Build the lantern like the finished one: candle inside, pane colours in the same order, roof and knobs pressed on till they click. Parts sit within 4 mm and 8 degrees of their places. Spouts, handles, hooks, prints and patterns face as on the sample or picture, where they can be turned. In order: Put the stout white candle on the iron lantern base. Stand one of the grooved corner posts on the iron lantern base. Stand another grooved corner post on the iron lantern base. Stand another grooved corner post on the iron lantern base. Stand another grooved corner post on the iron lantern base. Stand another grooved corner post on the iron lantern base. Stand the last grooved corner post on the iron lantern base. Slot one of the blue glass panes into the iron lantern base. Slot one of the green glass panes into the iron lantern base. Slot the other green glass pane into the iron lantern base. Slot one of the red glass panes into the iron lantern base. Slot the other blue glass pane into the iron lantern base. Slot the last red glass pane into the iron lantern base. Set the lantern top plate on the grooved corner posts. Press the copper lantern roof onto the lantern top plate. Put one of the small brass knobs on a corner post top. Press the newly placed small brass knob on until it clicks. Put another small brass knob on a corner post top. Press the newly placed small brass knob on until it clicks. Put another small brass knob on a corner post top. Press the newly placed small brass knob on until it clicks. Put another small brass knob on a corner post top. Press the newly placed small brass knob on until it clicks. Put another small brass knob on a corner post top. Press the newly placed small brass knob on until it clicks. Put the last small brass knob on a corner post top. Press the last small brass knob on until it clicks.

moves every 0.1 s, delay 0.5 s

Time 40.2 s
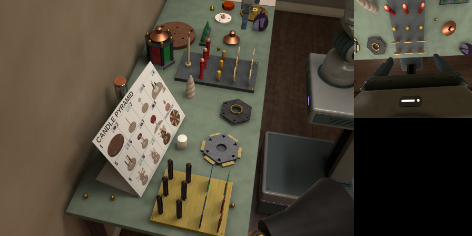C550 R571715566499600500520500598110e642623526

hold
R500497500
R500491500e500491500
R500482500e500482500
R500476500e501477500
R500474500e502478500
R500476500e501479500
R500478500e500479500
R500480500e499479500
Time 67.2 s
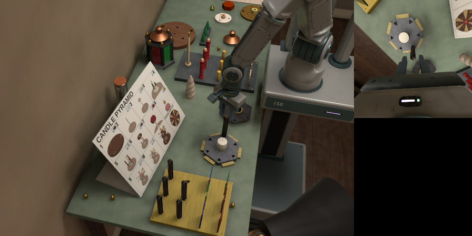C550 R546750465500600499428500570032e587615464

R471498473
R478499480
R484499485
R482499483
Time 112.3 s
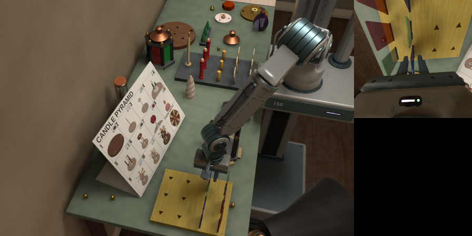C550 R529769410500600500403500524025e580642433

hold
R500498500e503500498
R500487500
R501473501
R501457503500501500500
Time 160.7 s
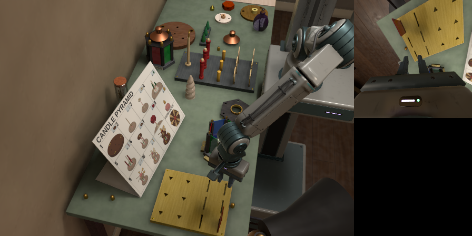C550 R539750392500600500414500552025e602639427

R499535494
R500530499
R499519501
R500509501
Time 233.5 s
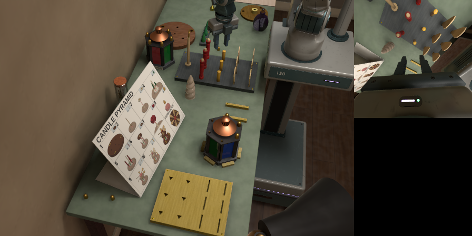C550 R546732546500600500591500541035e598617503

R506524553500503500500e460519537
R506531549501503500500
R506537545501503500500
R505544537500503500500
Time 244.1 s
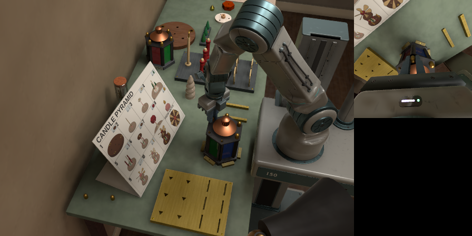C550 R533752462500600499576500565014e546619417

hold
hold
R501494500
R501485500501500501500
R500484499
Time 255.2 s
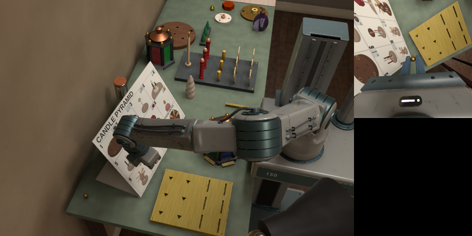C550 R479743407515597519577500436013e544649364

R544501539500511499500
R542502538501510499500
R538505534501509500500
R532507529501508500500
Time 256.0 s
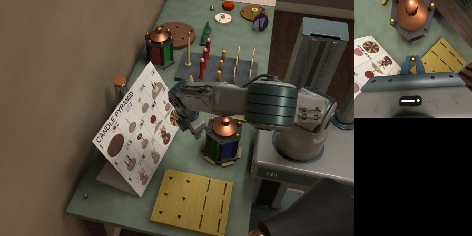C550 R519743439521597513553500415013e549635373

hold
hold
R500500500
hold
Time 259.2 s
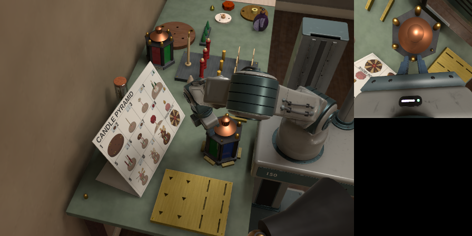C550 R530751448522597511546500411022e541636380

R499500499
R500500500500500500478
hold
hold
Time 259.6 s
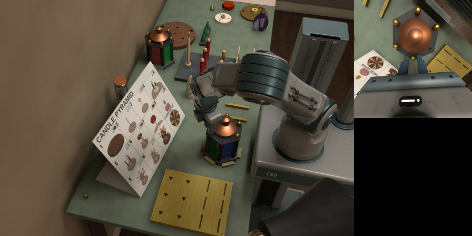C550 R530747448512599507546500411022e547628386

hold
hold
R500502500
R500505500
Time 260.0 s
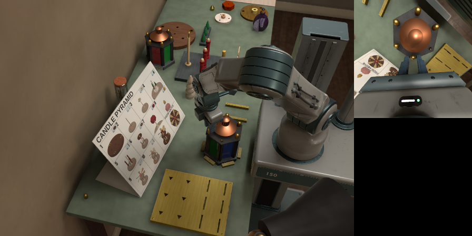C550 R530747448511599506546500411022e547627387

R500507500
R500507500
R501510500
R501512500
R501513500
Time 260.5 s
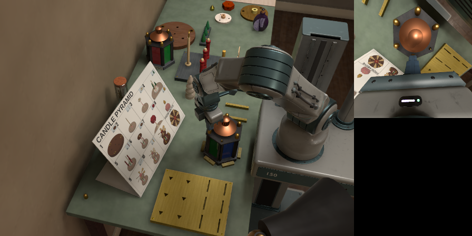C550 R530747448511599506546500411000e547627387

hold
hold
R501499499
R501487498
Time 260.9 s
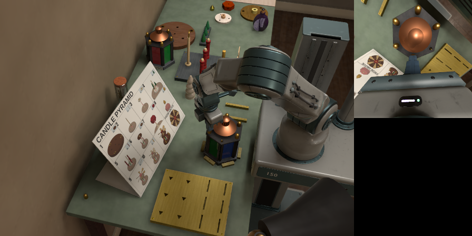C550 R530748448510599506546500411000e546627388

R497478497500497499500
R493477493500494499535
R484487487501489499500
R477497481501485499500
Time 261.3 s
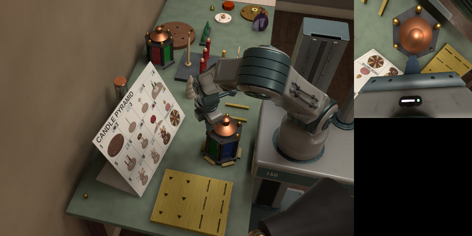C550 R530748448510599506546501411000e546627388

R474502477501482499500
R473502476501481499500
R473502476501481499500
R473503476501480499500
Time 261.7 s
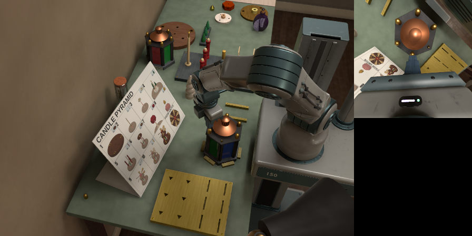C550 R529742447511599506549500413012e552625385

R472503477501480499500
R472503477501481499500
R472503476501481500500
R472503476501481500500
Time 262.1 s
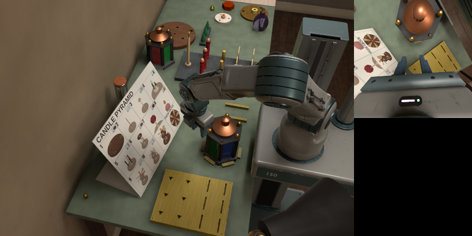C550 R518741438511599511569500427035e554626379

R471503475501480500500
R469504475501480499500
R468506474501481500500
R466508474501481500500
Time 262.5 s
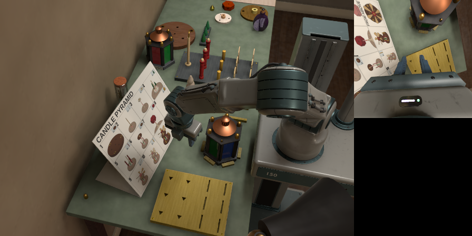C550 R507742428509598515586500449035e554630375

R464509472501481500500
R462510471501481500500
R461512470501480500500
R461513470501480501500
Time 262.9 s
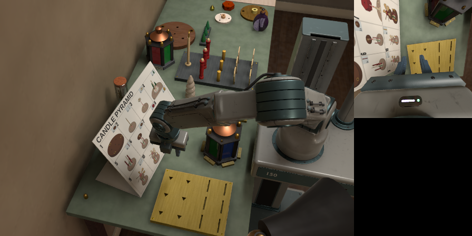C550 R496743419505598518596500472035e553633372

R459514470501481501500
R458514472501481501500
R456517476501480501500
R454519483501480501500
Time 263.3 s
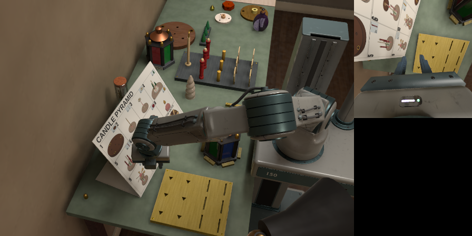C550 R480747407500598521600500503035e548640369

R451523492501481501500
R450525501501482501500
R451527510501484501500
R453527515500485501500
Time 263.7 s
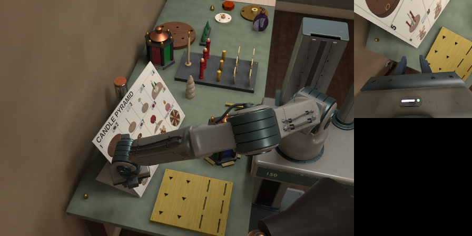C550 R463753395493597522595500530035e540650367

R458525517500488501500
R464521516500490501500
R475515511500492501500
R485509507500495501500
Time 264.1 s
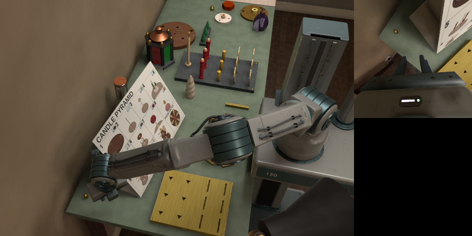C550 R443762390487597521583499555035e528663371

R493504503
hold
hold
hold
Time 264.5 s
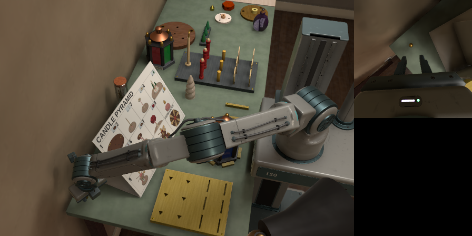C550 R426772396483597519572499569035e516679383

hold
hold
hold
R498506506
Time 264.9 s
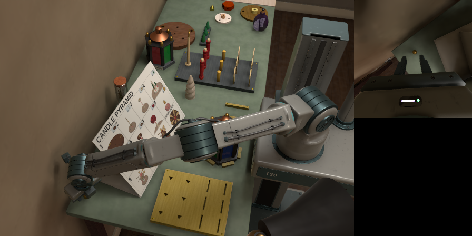C550 R422774398481596519569500572035e514683386

R496514511
R496521510
R497522505
R499517502
R500512501
R500505500
hold
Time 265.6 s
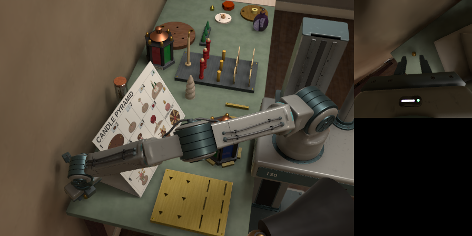C550 R421777400481596519569500572035e513685388

hold
R500500500500500500465
hold
hold
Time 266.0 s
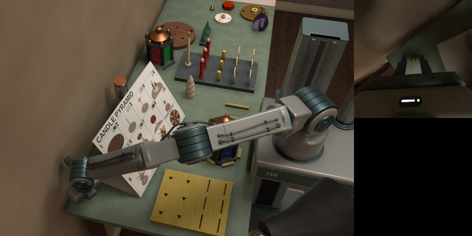C550 R420784402481596519569500572035e511691390

hold
hold
hold
R500487497
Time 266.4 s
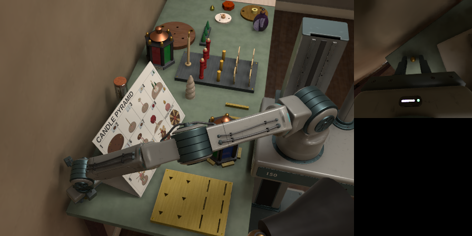C550 R420785402481596519569500572018e511691390

R501473494
R509462489500502501500e511468483
R521461485500505500500e518461475
R533465481500508500500e527457468
R542471480500510500500
R548475482500512500500
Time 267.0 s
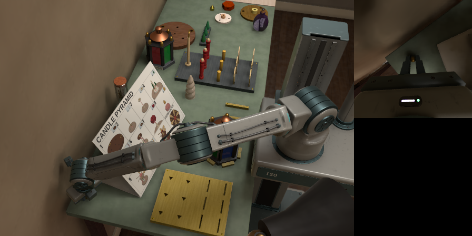C550 R420783402481596519569500572014e511690389

R550475484500512499500
R551475491500513499500
R552476498500514499500
R552477507501515500500
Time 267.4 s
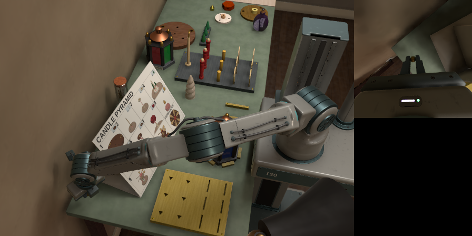C550 R427768396481596519573501568014e518675380

R551478514501515500500
R550479520500515499500
R548480523500515499500
R542483523500514499500
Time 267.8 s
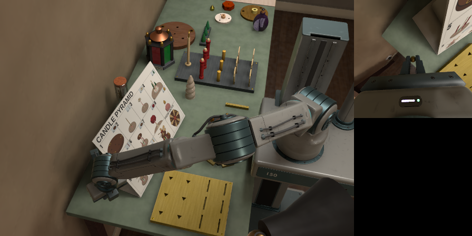C550 R448758389485596522584501555014e533658369

R536486520501512500500
R525490515501508500500
R516494509500505499500
R507497504500503499500
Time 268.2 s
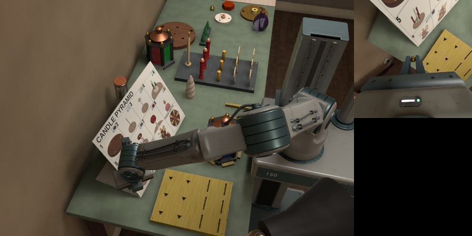C550 R466750393489596524592501539014e547644365

hold
hold
R500500500
B499500500
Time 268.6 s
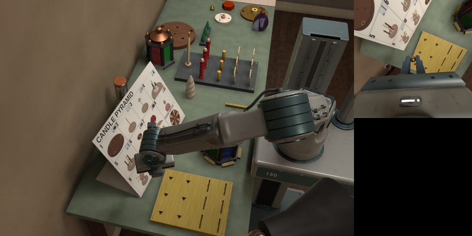C550 R484743402494596526598501521014e556636366

B493500500
B480500500
B466500500
B453500500
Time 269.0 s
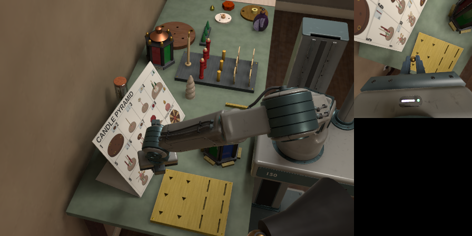C550 R486742403495596526598500518014e557635366

B443500500
B437500500
B435500500
B437500500
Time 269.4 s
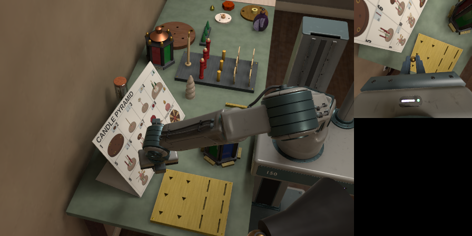C550 R486743405495596526598500518014e558635369

B443500500
B452500500
B463500500
B476500500
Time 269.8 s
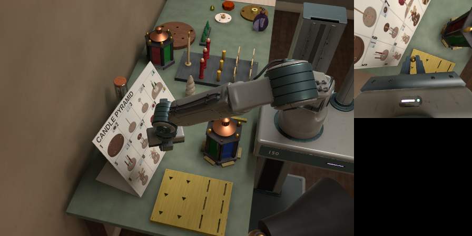C550 R492742427495596526598500518014e563635390

hold
hold
hold
hold
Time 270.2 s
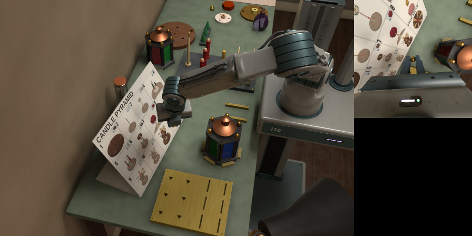C550 R498742451495596526598500518014e569635414

hold
hold
hold
hold
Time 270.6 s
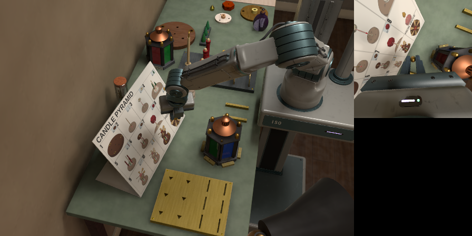C550 R499742457495596526598500518014e571635420

R502500499
R511498495500502500500
R523497491500504500500
R536495485500506500500
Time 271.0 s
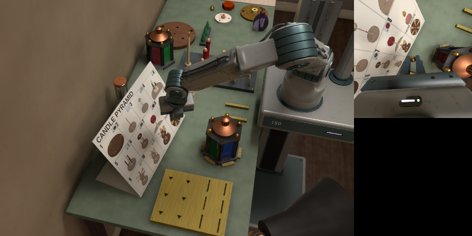C550 R499742456495596526598500518014e571635419

R544494481500507500500
R548493479500508500500
R549494479500508499500
R548498480501508499500
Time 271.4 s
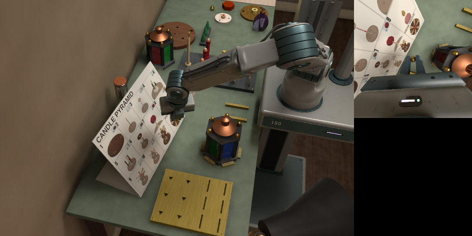C550 R501742455495596526599500517014e572635419

R546502481501508500500
R538511484500506500500
R528517488500504500500
R514518494500503499500
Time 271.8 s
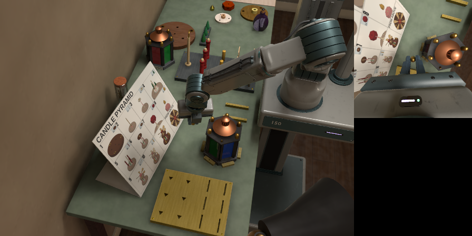C550 R518740448497596526600501508014e587630416

R506513497
R501507500
hold
hold
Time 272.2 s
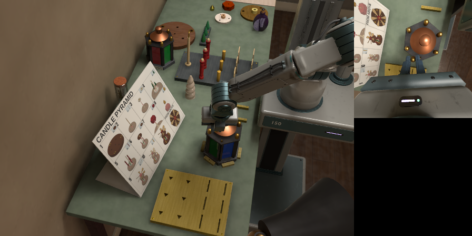C550 R535740441500596527600500498014e602628414

hold
R500500500
hold
hold
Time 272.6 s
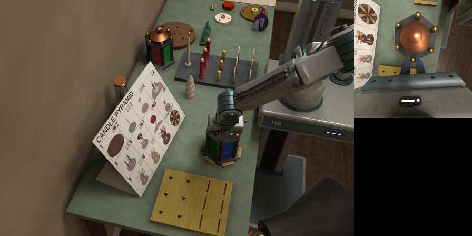C550 R540747438502596527600500495014e602630411

R500501500
R500503500
R500505499
R500506499
R500505499
R500504500
R500503500
R500504500
